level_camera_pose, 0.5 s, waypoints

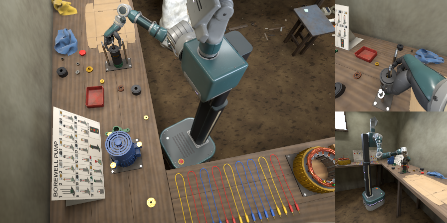R -293 1075 931, 11 86 -49, -98 0 -21, 36, tips 15 11 124, 16 79 125, 7 45 63, -10 42 56, -22 42 51. Base. Camera 2036, 2 90 43, 100 -3 0
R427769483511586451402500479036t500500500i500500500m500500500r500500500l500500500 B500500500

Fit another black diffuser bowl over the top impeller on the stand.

R427773482510586451402500479021t501522497i502479496r500499501
